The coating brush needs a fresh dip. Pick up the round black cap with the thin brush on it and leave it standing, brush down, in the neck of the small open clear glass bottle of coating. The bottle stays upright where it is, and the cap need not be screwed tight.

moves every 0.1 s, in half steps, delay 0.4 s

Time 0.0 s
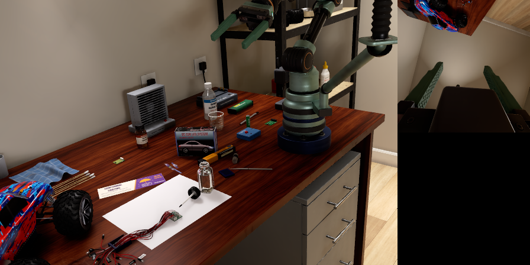C522 R515541488436537433576518438080

hold
R494504498502500498500
R486510495506502494500
R470522489515504487500
R455536482523506479500
R441554479529506475500
R433570479533506471500
R433584479533504471500
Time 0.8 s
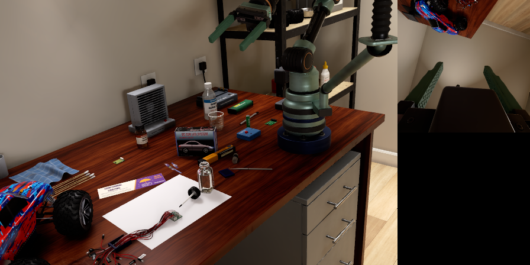C522 R511544487437545436576518438080

R435594483533502471500
R440600489533500473500
R446604494529498475500
R456610498527498475476
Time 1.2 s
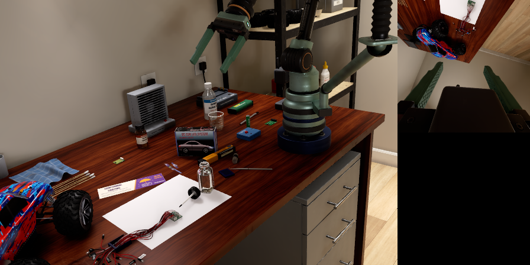C522 R497559481448571453578516439080

R464614502525498475500
R472616505521498477500
R480616507519498479500
R488616509517498481500
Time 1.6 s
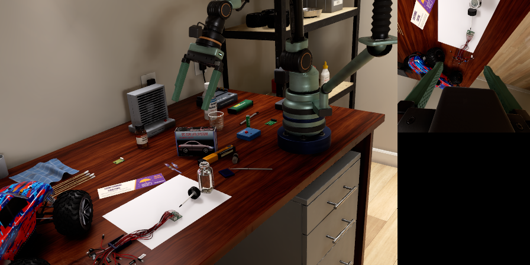C522 R485583479465589472581514443080

R495616512513500485500
R502606510509500488500
R506588508504500492500
R506566506502500496500
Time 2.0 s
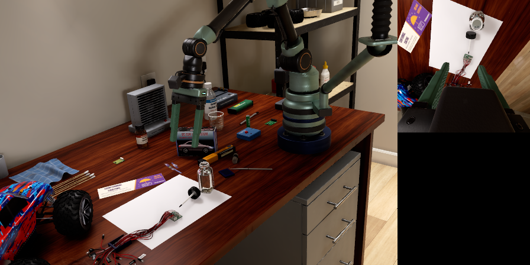C522 R480609481482597487584508446056

R504542504
R502522500
hold
hold
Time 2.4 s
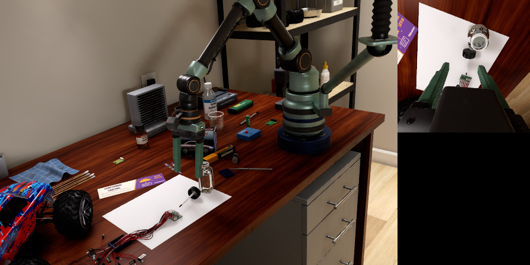C522 R481630483489599492584505446056

R500500500
hold
R502502500500500500490
R504506500
R506516498
R508530496
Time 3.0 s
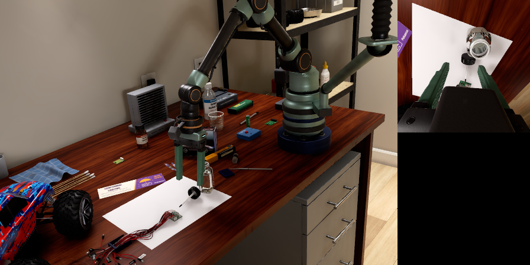C522 R481633483489599492584505446056

R508538496
R504538498
R502532500
R500522500
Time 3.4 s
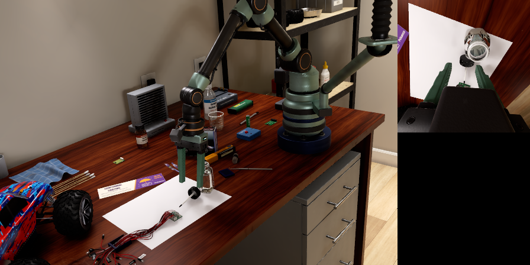C522 R483637482489599492584505446046

R500512500
hold
hold
R500500500500500500475
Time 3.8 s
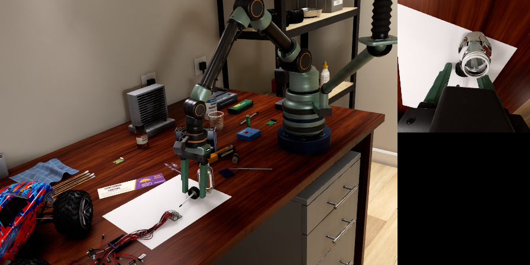C522 R483644482489599491584505446046

hold
hold
hold
hold
hold
